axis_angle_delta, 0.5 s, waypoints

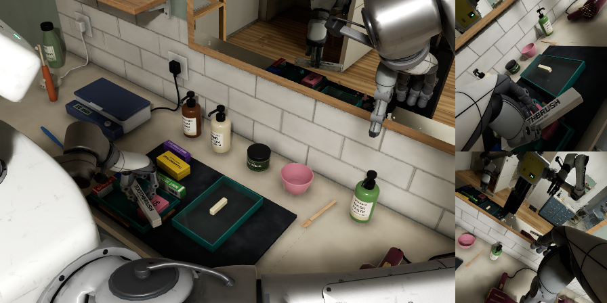R 614 -218 520, 0 0 -100, 100 0 0, 104, tips 9 -10 133, 25 112 135, 7 113 135, -11 113 131. L 441 275 105, 0 -1 -100, -96 29 0, 19, tips 15 -30 134, 26 -65 136, 7 -65 135, -11 -47 60. Base. Camera -30 -447 963, 56 51 -65, 68 -73 1

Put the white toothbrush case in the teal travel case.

right position: 0.0 0.0 0.0; rotation: -0.64 -0.76 -0.11 0.1
left position: -2.6 5.7 -0.8; rotation: 0.04 0.00 1.00 19.3; gripper: 0.4; thumb: 0.0 -1.5 -0.4; index: -0.1 0.7 -0.2; middle: -0.1 0.7 -0.3; ring: 0.0 0.1 0.0
base: 0.0 0.0 0.0
